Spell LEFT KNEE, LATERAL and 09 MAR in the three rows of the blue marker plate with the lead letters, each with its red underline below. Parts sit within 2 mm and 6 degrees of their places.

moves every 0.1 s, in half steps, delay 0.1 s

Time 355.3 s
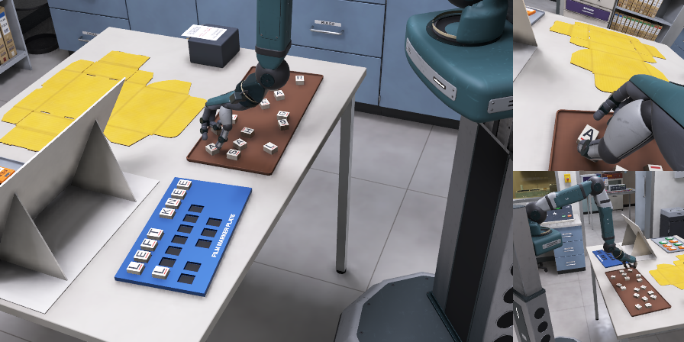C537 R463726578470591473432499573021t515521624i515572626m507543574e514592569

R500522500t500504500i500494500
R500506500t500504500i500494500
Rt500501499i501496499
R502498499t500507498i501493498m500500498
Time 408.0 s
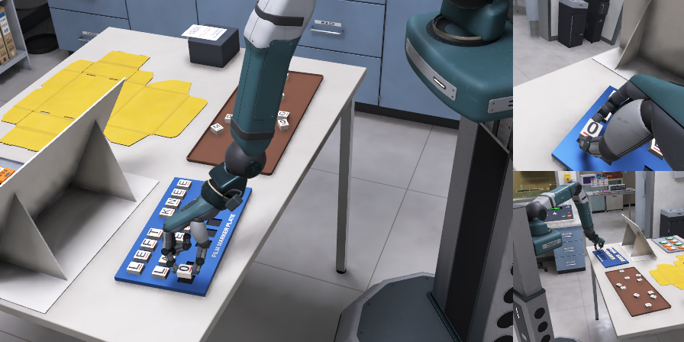C537 R456725472495589456401500512013t515526624i515564625m507544563e516597508

R498508501
R500506500
R500506500
hold
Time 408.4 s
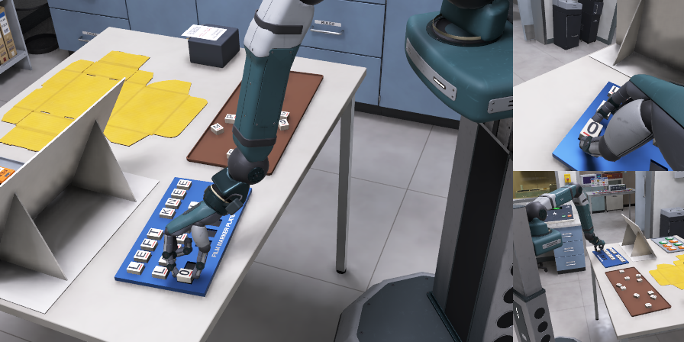C537 R455728473493588453401500515013t515526624i515564625m507544563e515600508

R501502502
hold
hold
Rt501510498i501491498m500501499
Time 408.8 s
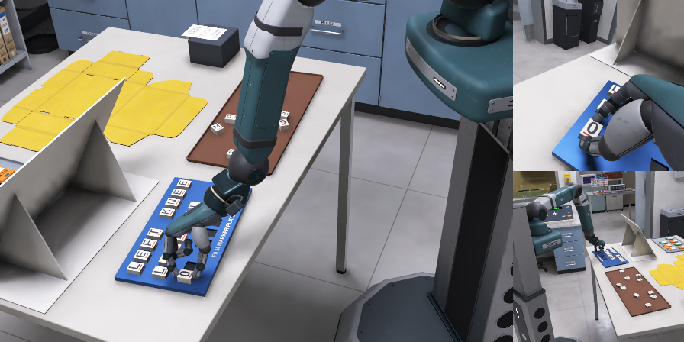C537 R455728473493588453401500515013t516526624i515564625m507544563e515601508

Rt500503499i500497499m500501500
Rt500499500i500501500m500499500
Rt500497500i500503500m500499501
Rt500495500i500504500
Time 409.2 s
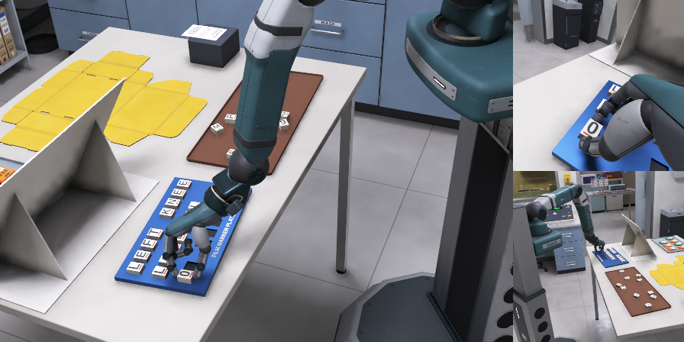C537 R455728473493588453401500515015t516525624i515566625m507545563e515601508

Rt500496500
hold
Rt500498500i500502500
R500498500
R500482500
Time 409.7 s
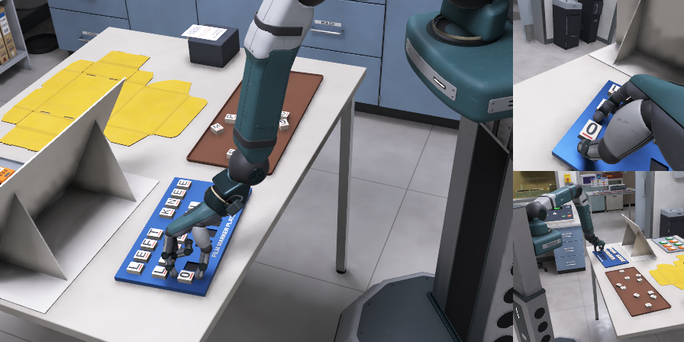C537 R455728473493588453401500515021t516521624i515569625m507544564e515601508

R500468504500502500500t500501500i500501500m500500502
R507474534500506500500i500501500m500500506
R514488570500512500500i500501500m500499507
R524494610502518499500m500500506
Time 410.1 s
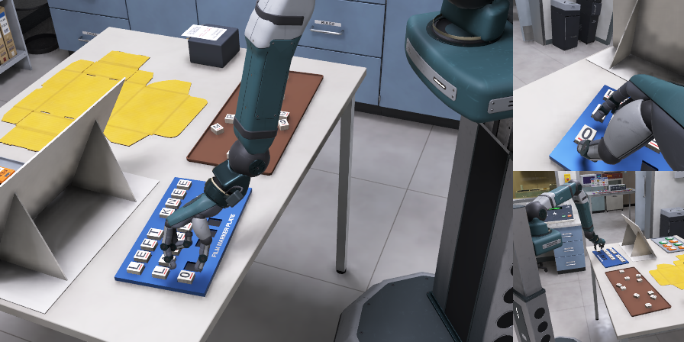C537 R456724476492588453401500517021t516521624i515571625m507544566e515596510

R534496638502522499500m499500505
R544498651502526499500t499500500m500500502
R549500651502528499500m500500502
R552502648502528499500
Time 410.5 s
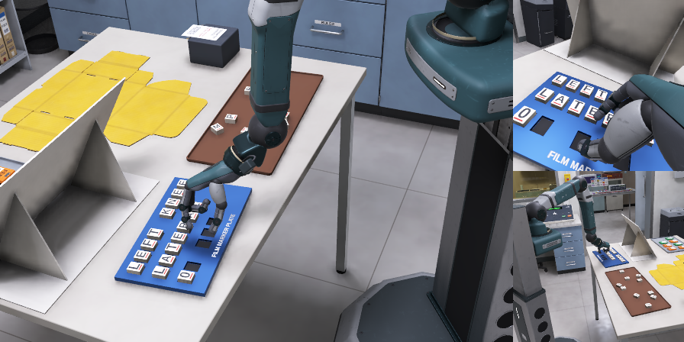C537 R463723503485588455405500533021t516521624i515572625m506543573e512591524

R553502641502528499500
R556500633502528499500
R555500627504528498500
R554502620504528498500
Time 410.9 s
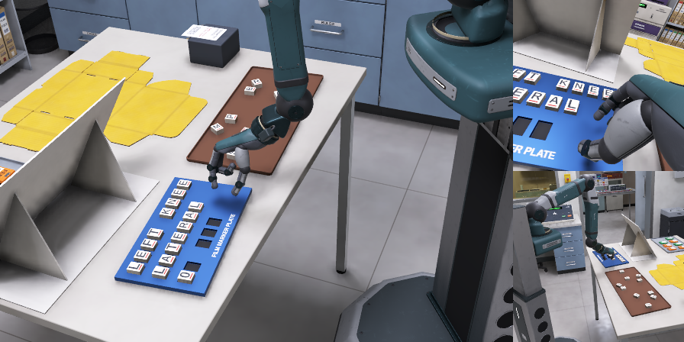C537 R474723533476589460415500552021t515521624i515572625m507543574e511589541

R554502614502528499500
R554500609502530499500
R552500606502528499500
R551502602503528497500
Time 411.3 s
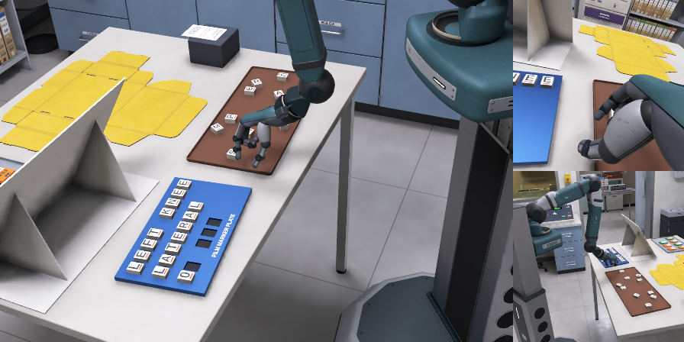C537 R484723554470589466426500567021t515521624i515572625m507543574e513590560

R549502599501528497500
R548500597502528499500
R546500596502526499500
R543502590501526497500
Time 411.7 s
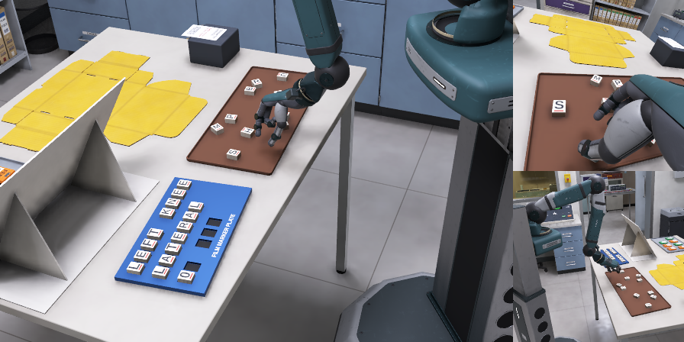C537 R496723578464590475444500583021t515521624i515572625m507543574e518590577

R539504586501524497500
R533508573502520499500
R526512556502514499500
R516510536502510499500
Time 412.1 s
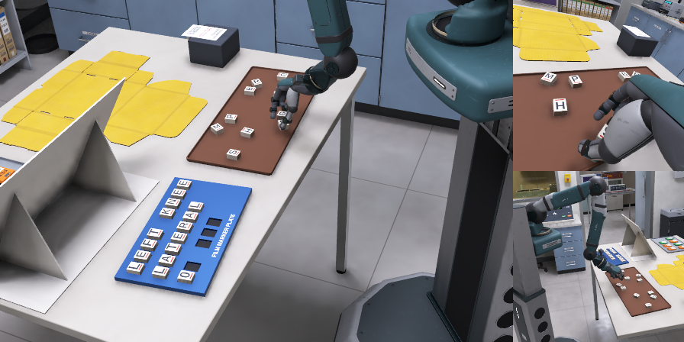C537 R503723594462590481457500590021t515521624i515572625m507543574e526591590

R511506519
hold
R502500504
hold
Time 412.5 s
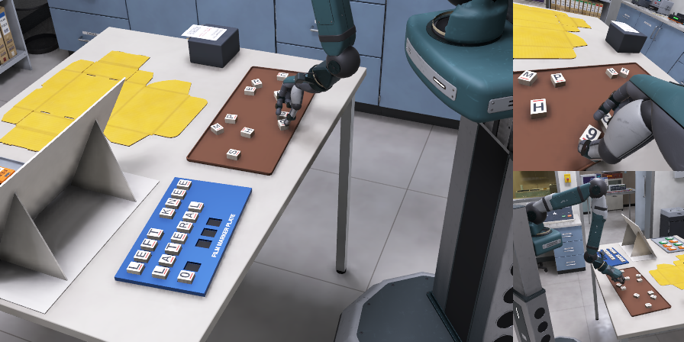C537 R506725601461591485463500593021t515521624i515572625m507543574e528592593

hold
R500516500t500506500i500496500
R500530500t500510500
R500524500t500504500i500496500
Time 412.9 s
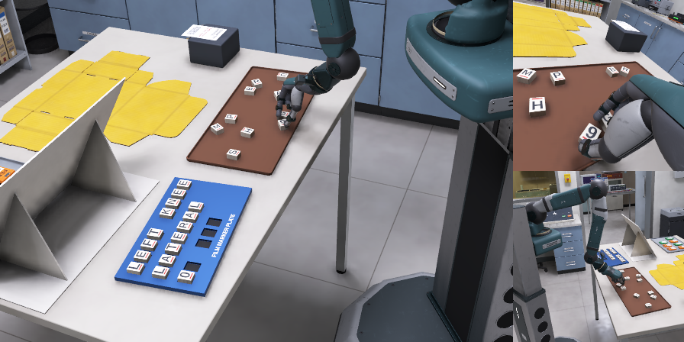C537 R506728601461591485463500593018t515524624i515570625m507543574e528594594

Rt500504500i500495500
Rt500501499i500497499
R500496500t501507498i501493498m500500498
R500476500t501512497i502489497m500500497
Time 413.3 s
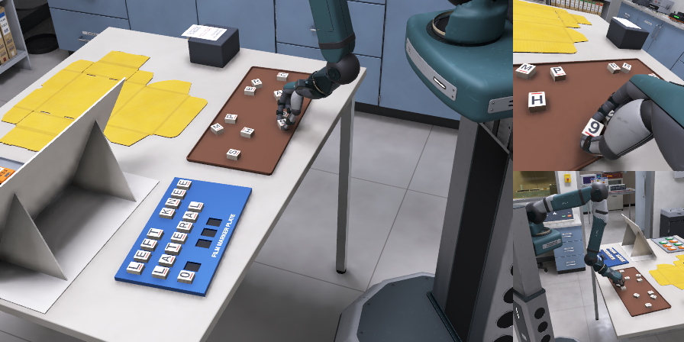C537 R506730601461591485463500593013t515527624i515567625m507543574e527597594

R498458496t501512497m500500497
R493464479500496500500t501512497i501489497m500500497
R484482459500488500500m500500497
R469492437500480500500m500500497
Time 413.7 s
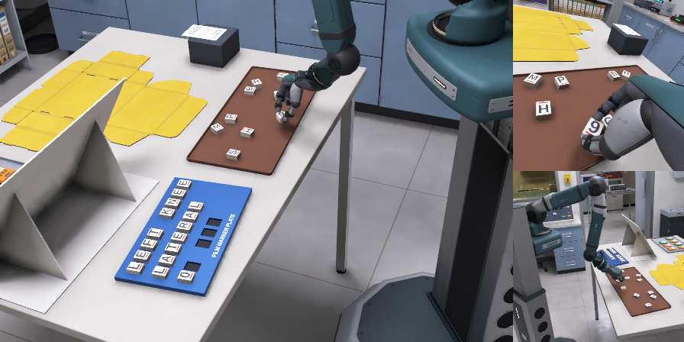C537 R505723598461591483461500592012t515529624i515567625m507543570e528590592

R460494417500476500500m500500497
R456498403498472501500
R453500401500470500500m500500497
R449500398500468500500
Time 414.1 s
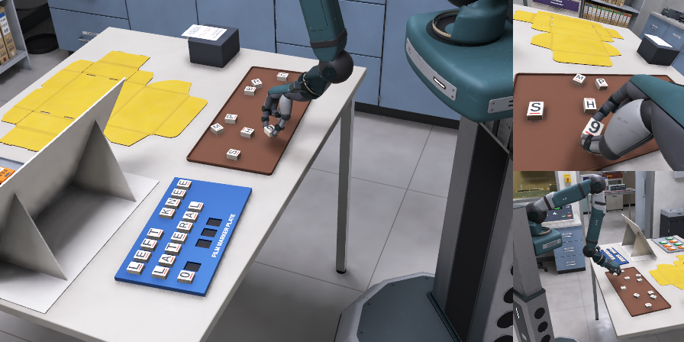C537 R497722580465591476444500583012t515529624i515567625m507543567e521589580

R449500396498468501500
R447500392498468501500m500501498
R443498390498468501500
R444498385498468501500
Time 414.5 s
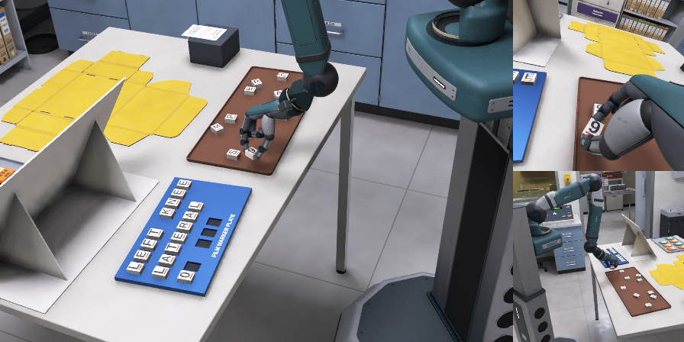C537 R487722561471591470428500569012t515529624i515567625m507544564e514589563

R443500379498468501500
R443500374500468500500
R442498368500468500500
R442498357498468501500
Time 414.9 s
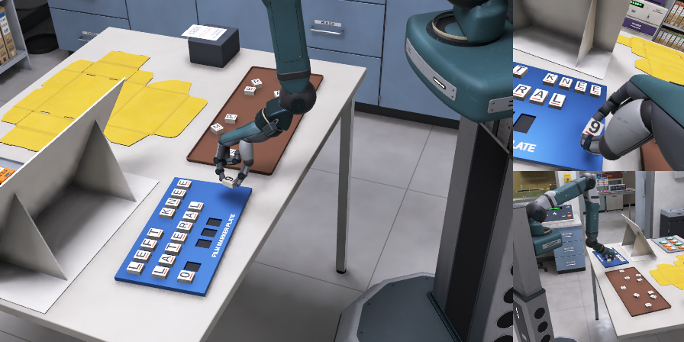C537 R475722536479591464413500550012t515529624i515567625m507545563e511588543

R444498352498468501500
R449500348500470500500
R456504349500472500500
R467508368498476501500
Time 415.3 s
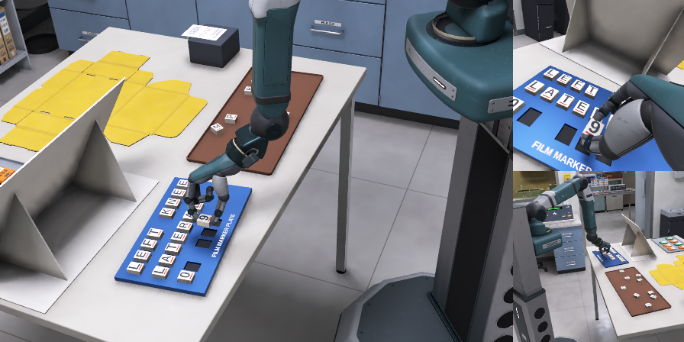C537 R462722500489591459403500526012t515529624i515567625m507545563e513589524

R475510397498482501500
R486510434498490501500
R493506466498494501500
R498504486
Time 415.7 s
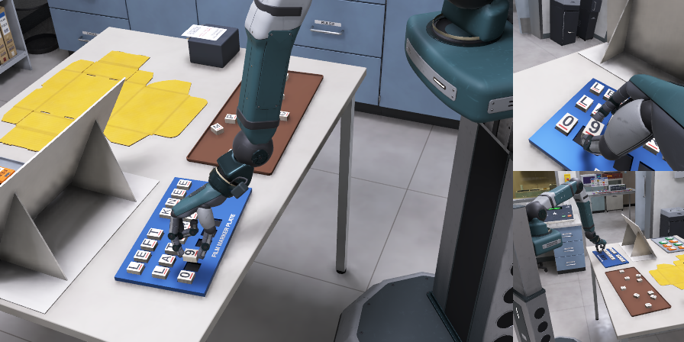C537 R458725481494590458401500514012t515529624i515567625m507545563e515594513

hold
hold
hold
R501508502494506501500
R501516502489510500500
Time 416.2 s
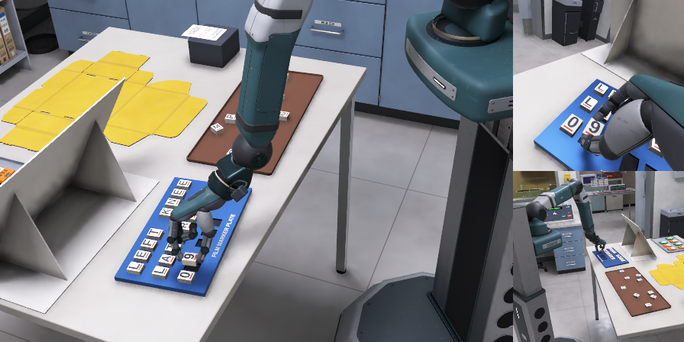C537 R458725480494590458401500514012t515529624i515567625m507545563e515595512

R501516502
R501510502
R501506502
R501506502
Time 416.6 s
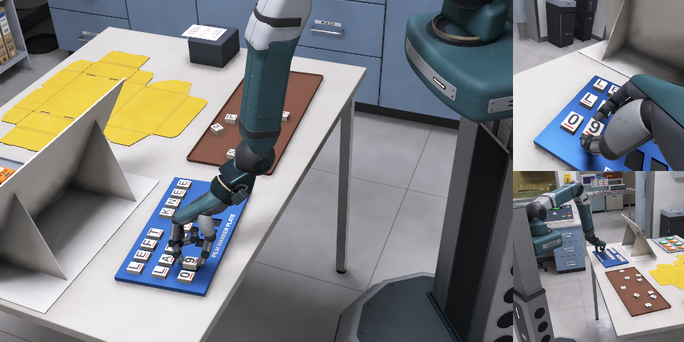C537 R458728480492588454402501518012t515529624i515567625m507545563e514598511

hold
hold
R500500500
R500498500
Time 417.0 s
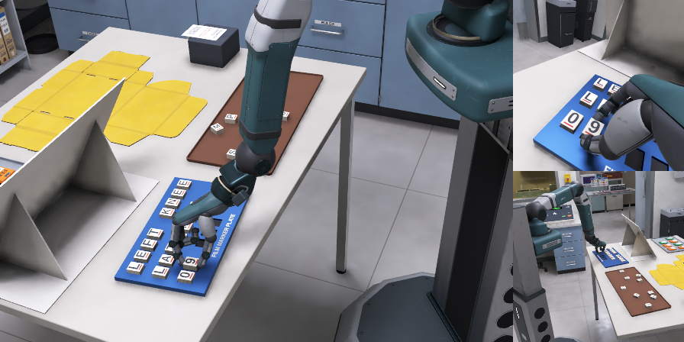C537 R458728480492588454402500518012t515529624i515566625m507545563e514599511

R500498500
hold
R500502500
R500504500
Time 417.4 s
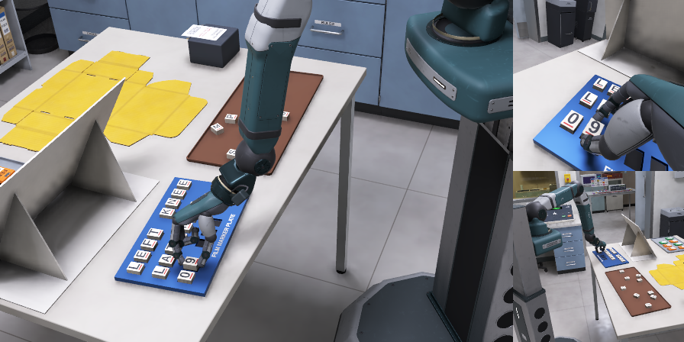C537 R458728480492588454402500518012t515529624i515567625m507545563e514598511

hold
R500502500
hold
hold
Rt500506499i501494499
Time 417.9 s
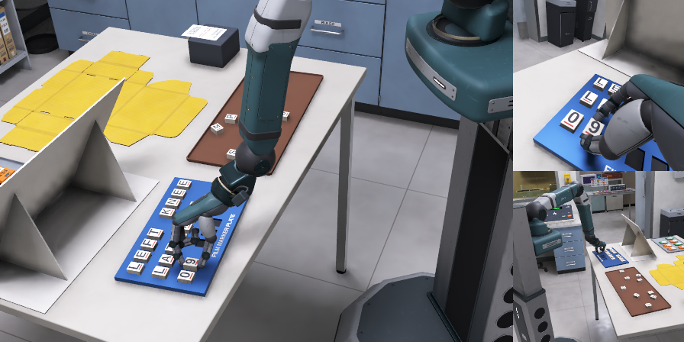C537 R458728480492588454402501518012t515529624i515567625m507545563e514599511

Rt501500500i500499500
Rt500498500i500502500
Rt500496500i500504500
Ri500503500
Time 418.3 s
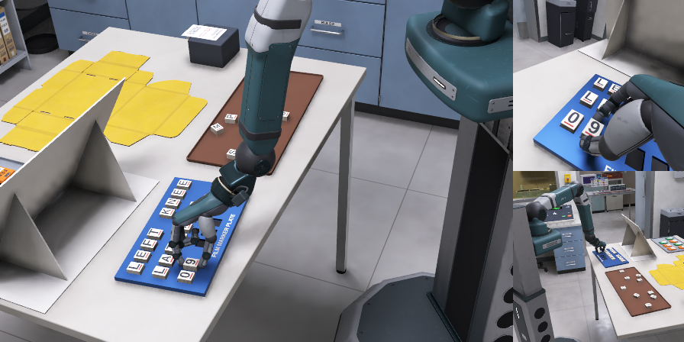C537 R458728480492588454402500518015t516527624i515568625m507545563e514599511

hold
hold
hold
R500490500
R500474500
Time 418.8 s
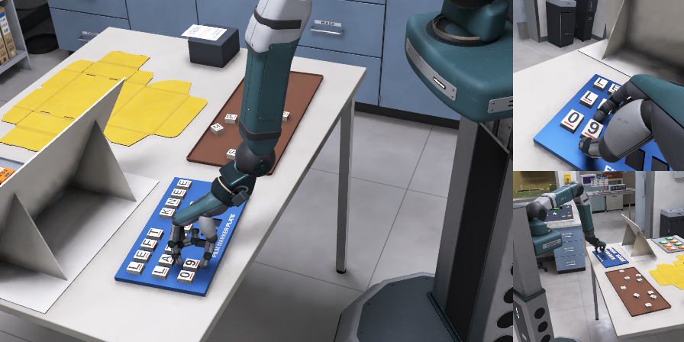C537 R458728480492588454402501518018t515524624i515570625m507545563e514599511

R500470515500502500500t500498500m500499504
R501480541503506501500m500500506
R502492572502512499500t500498500i500501500m500500506
R503496599502516499500m499500506
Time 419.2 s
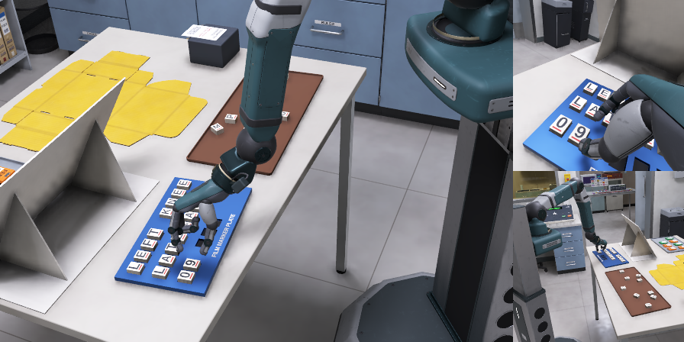C537 R458723486490589455402500521019t515523624i515571625m507544568e514594514

R507496618503520501500m500500502
R509498626502522499500m500500502
R508500628504524498500m500500502
R509500626504522498500
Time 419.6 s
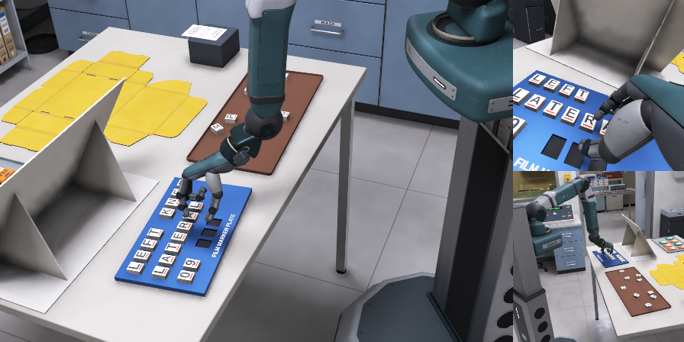C537 R459723511484589458407500536021t515522624i515572625m507544572e512591527

R510500625504522498500m500500502
R510500623504522498500
R507500622504522498500
R508500619504522498500
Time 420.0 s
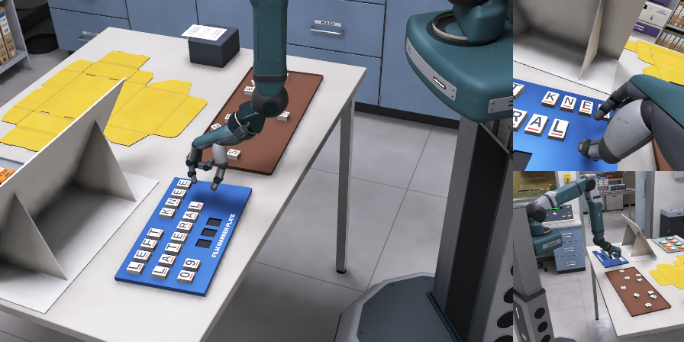C537 R461723538478591464414500552021t515522624i515572625m507544574e511589542

R510500619504522498500
R510500619504522498500
R508500619503522497500
R507500622503524497500
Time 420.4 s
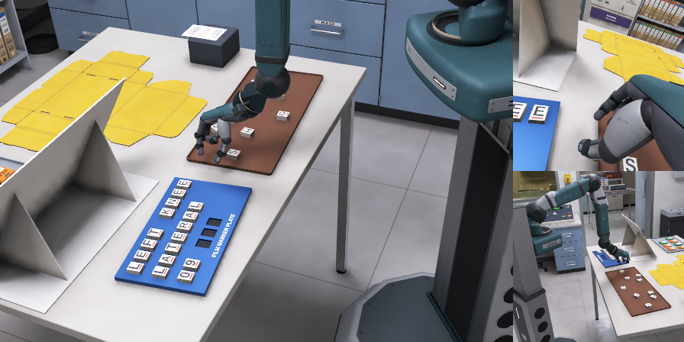C537 R463723563474592470424500565021t515522624i515572625m507544574e513589558

R507502622504522498500
R509502617504520498500
R508504604501518497500
R507510584502514499500
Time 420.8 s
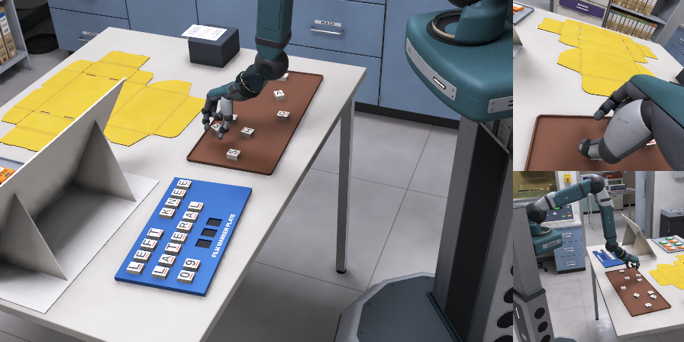C537 R464723588471593475435500576021t515522624i515572625m507544574e517589572

R506512561502510499500
R504508538502506499500
R504504518
hold
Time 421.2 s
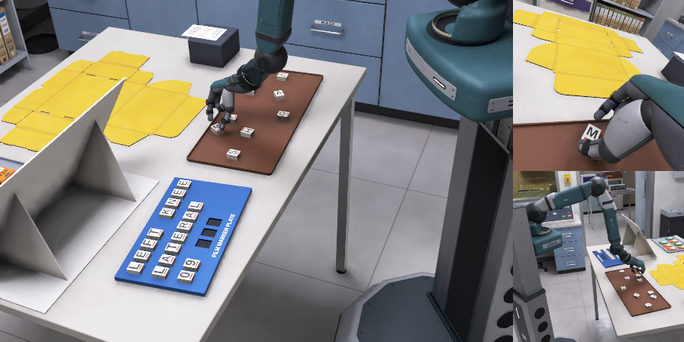C537 R465725599470593478440500580021t515522624i515572625m507544574e519592579

R502500504
hold
hold
R500516500t500504500i500491500
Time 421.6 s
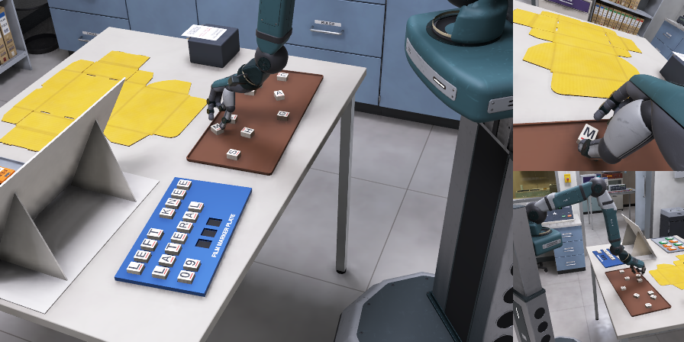C537 R465725599470593478441500580021t515522624i515572625m507544574e519592580

R500528500
R500522500i500496500
Rt500500501i500499500
Rt500504499i501496499
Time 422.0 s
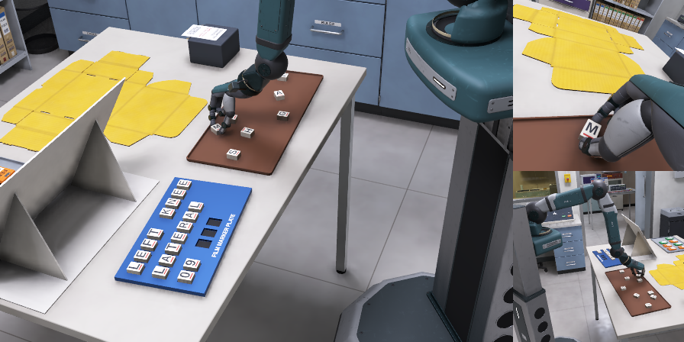C537 R465729599470593478441500580015t515525624i515566625m507544574e518596580

R500498500t501509498i502490498m500500497
R500478500t501513497i502487497
R500456496m500500497
R499462474498496501500t501513497i502487496m500500497
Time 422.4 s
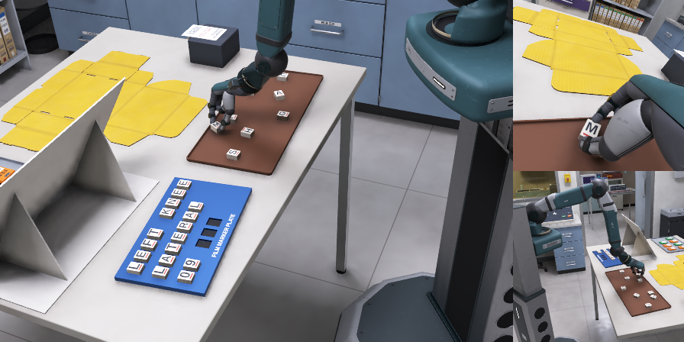C537 R465726599470593478441500580013t515526624i516564625m507544571e519594580

R497482449498492501500m500500497
R495494421498486501500m500500497
R495496397498482501500
R497498383499478503500i501488496m500500497
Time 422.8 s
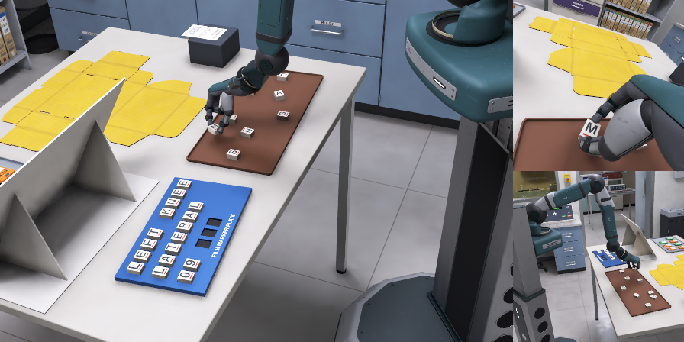C537 R464722586471593475435500576013t515526624i516564625m507544568e518589574

R498500380499478503500
R496500379496478502500
R496500379496478502500m500501497
R497500381496478502500
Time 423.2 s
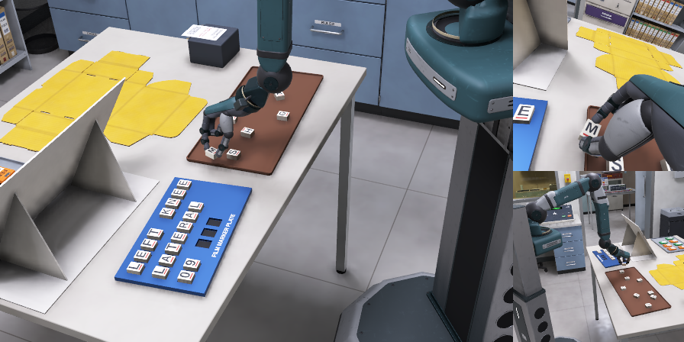C537 R464722564474592470424500565013t515526624i515564625m507544565e514588561

R497500381496476502500
R495500382498476501500
R495500382496476502500
R496500379496478502500
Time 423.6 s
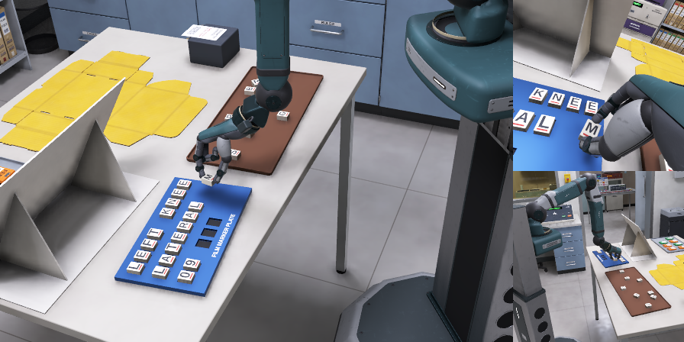C537 R463722536480591464413500549013t515526624i515564625m507545563e511588545

R497500381496478502500
R496502383497478499500
R496504390497480499500
R499506406496482502500
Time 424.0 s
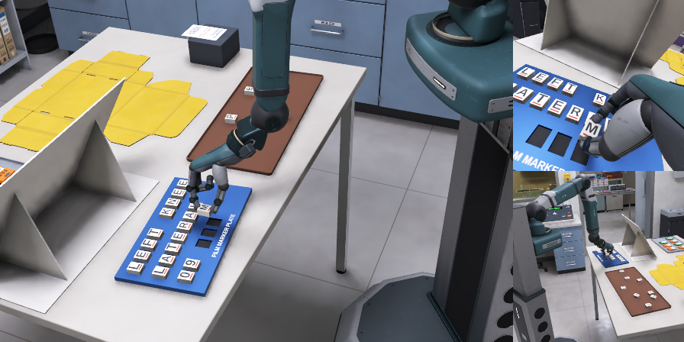C537 R463722511486590459406501534013t515526624i515564625m507545563e512589530

R500510428498486501500
R498510452498492501500
R501506473498496501500
R501502488
